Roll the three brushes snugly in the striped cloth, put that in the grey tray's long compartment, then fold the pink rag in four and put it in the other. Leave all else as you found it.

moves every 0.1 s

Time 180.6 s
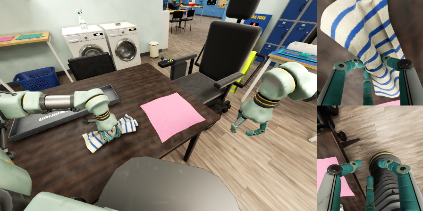C545 R586603321500600500480500402046t500469647i527515646m473515647e632554268 L439632331500600500446500584031t500532648i512485643m490484643e376558304

hold
Lm504512496
hold
hold
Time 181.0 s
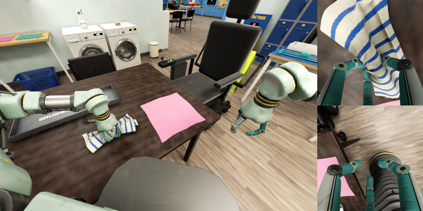C545 R586603321500600500480500402046t500469647i527515646m473515647e632554268 L439632331500600500446500584031t500532648i511485643m490484643e376558304

hold
hold
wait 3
L500496500
L500492500
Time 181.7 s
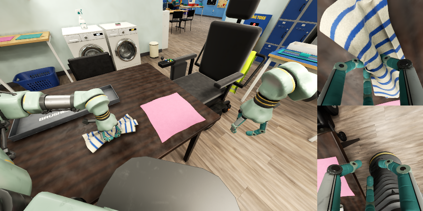C545 R586603321500600500480500402046t500469647i527515646m473515647e632554268 L439632331500600500446500584030t500532648i511485643m490484643e376558304

L500489500
L500487500
L499485500501500501500
L499482500503500502500
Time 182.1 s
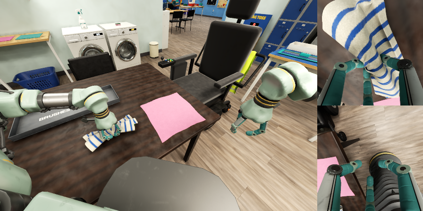C545 R586603321500600500480500402046t500469647i527515646m473515647e632554268 L439629332500600500446500584030t500532648i511485643m490484643e376556303

L499481501504500502500
L499482501504500502500
L499487501
L500492500
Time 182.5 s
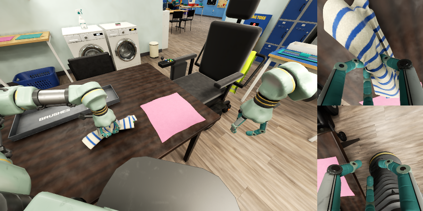C545 R586603321500600500480500402046t500469647i527515646m473515647e632554268 L439623332498600504446495584030t500532648i511485643m490484643e376554303

hold
hold
hold
hold
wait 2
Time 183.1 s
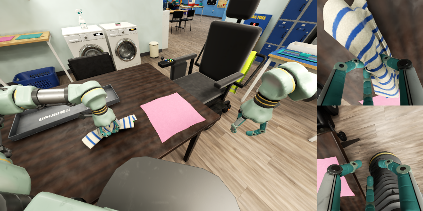C545 R586603321500600500480500402046t500469647i527515646m473515647e632554268 L439623332497600504446495584030t500532648i511485643m490484643e376554303

hold
hold
hold
hold
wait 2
